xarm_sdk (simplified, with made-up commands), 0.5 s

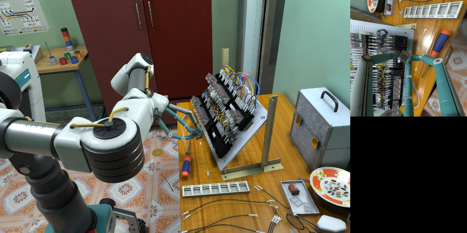R 580 17 121, 66 -7 -75, -70 31 -64, 19, tips 0 -30 200, 7 5 199, -7 5 199. Base. Camera 563 -655 672, -4 82 -57, 99 -2 -11
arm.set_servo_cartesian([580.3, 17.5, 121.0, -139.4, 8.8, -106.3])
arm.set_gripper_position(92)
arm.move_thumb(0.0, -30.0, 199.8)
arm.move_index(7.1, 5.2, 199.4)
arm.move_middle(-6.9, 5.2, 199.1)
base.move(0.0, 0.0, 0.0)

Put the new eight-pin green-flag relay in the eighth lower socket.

arm.set_servo_cartesian([584.8, 84.5, 118.5, -127.9, 0.2, -82.6])
arm.set_gripper_position(20)
arm.move_thumb(0.0, -15.5, 196.9)
arm.move_index(0.6, -3.2, 196.1)
arm.move_middle(-0.2, -3.0, 195.8)
